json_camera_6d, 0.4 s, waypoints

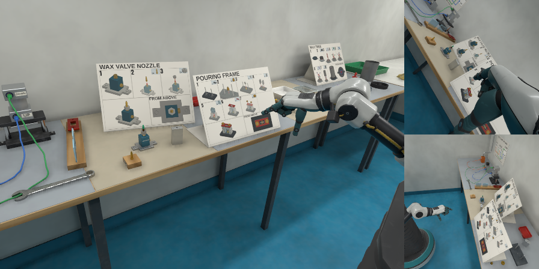R 247 -40 843, -29 59 75, -81 -57 14, 72, tips 15 -12 123, 15 106 124, 6 43 74, -10 40 66, -21 39 60. Base. Camera 1382, 5 -88 -47
{"arm": {"position": [0.247, -0.040, 0.843], "rotation": [-0.507, 0.570, -0.646, -0.813, -0.566, 0.137], "gripper": 0.072, "thumb": [0.015, -0.012, 0.123], "index": [0.015, 0.106, 0.124], "middle": [0.006, 0.043, 0.074], "ring": [-0.010, 0.040, 0.066], "little": [-0.021, 0.039, 0.060]}, "base": [0.000, 0.000, 0.000]}

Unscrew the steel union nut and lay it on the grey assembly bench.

{"arm": {"position": [0.247, -0.039, 0.846], "rotation": [-0.506, 0.569, -0.648, -0.813, -0.565, 0.139], "gripper": 0.072, "thumb": [0.015, -0.012, 0.123], "index": [0.016, 0.106, 0.124], "middle": [0.006, 0.043, 0.074], "ring": [-0.010, 0.040, 0.066], "little": [-0.021, 0.038, 0.060]}, "base": [0.069, -0.035, 0.119]}
